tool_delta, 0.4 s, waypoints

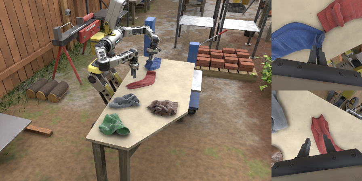R -10 922 1591, 0 100 0, -35 0 94, 40. L 150 952 1943, -18 97 -14, -78 -23 -59, 5. Base. Camera 1803, 1 56 83, 100 -1 0

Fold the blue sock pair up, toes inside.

R500500500 L494468504485503489499
